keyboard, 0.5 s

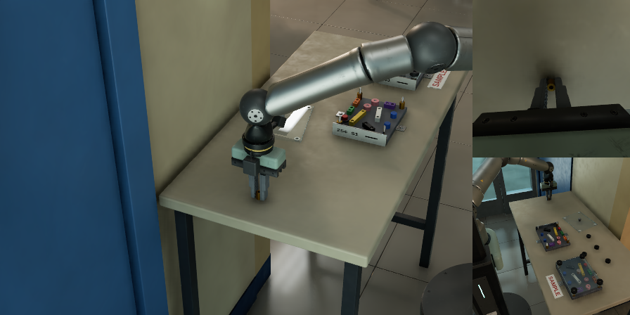R 25 1032 1360, 0 100 0, 88 0 -47, 12. Camera 1849, -1 57 82, 100 3 0

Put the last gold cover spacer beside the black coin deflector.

> d44 r72 w31 x12
